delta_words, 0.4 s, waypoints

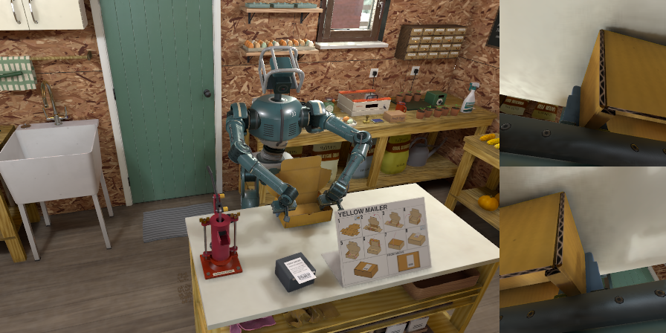R 179 1063 1388, -13 87 47, -96 1 -27, 9. L 407 1060 1448, -13 86 49, -96 1 -27, 9. Base. Camera 1090, 2 50 87, 100 -3 0

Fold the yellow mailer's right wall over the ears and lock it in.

R left 10 cw 4 close 9 L left 7 down 1 near 12 cw 4 close 9 B500500500
